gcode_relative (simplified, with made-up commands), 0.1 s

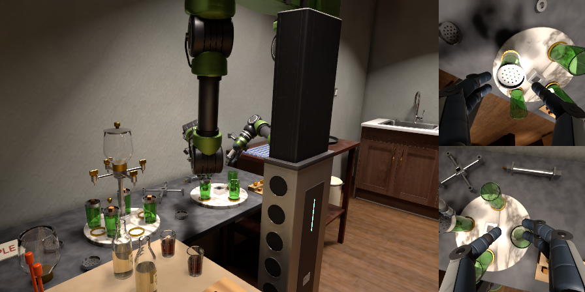R 409 -250 173, 48 13 -87, 26 -96 0, 34, tips 0 -26 146, 12 25 147, -12 25 146. L 404 -74 151, -12 -10 -99, 51 -86 2, 67, tips 0 42 145, 12 -42 147, -12 -42 147. Base. Camera -568 855 608, 67 -70 -23, -72 -69 2

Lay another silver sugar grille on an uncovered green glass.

T1 G91 G1 X0.0 Y0.0 Z0.0 A0.0 B0.0 C0.0 S34.4
T2 G91 G1 X10.6 Y5.7 Z12.9 A-1.1 B-0.8 C1.4 S83.0
